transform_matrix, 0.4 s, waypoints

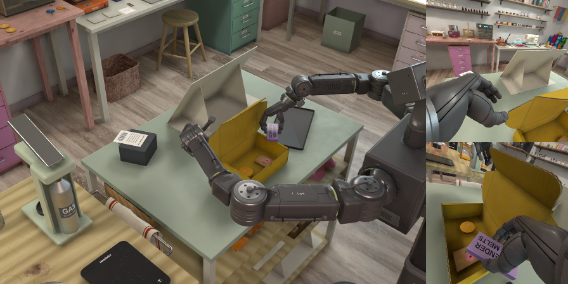R 576 -79 934, -19 25 -95, 78 63 1, 38, tips 13 10 105, 17 61 105, 3 61 105, -10 61 102, -23 60 91. L 659 215 1031, -1 -71 -71, -100 0 1, 26, tips 12 -20 104, 18 -59 105, 3 -58 105, -11 -59 102, -23 -61 92. Base. Camera -224 1139 2027, 52 -58 -62, -74 -68 1
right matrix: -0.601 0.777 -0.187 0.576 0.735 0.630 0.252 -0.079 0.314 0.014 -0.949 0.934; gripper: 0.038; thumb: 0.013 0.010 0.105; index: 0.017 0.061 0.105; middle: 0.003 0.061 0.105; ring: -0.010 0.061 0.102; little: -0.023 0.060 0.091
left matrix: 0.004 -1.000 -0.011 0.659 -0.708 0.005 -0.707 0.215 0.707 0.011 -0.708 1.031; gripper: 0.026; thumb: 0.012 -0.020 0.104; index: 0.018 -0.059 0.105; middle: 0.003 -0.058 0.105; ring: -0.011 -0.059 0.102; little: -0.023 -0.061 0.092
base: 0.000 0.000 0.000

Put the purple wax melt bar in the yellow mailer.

right matrix: -0.727 0.644 -0.237 0.571 0.611 0.765 0.205 -0.029 0.313 0.004 -0.950 0.884; gripper: 0.023; thumb: 0.012 0.027 0.102; index: 0.018 0.053 0.103; middle: 0.004 0.055 0.104; ring: -0.010 0.059 0.102; little: -0.022 0.059 0.092
left matrix: -0.008 -1.000 -0.011 0.659 -0.709 0.013 -0.705 0.215 0.705 0.003 -0.709 1.031; gripper: 0.025; thumb: 0.012 -0.020 0.105; little: -0.023 -0.062 0.092
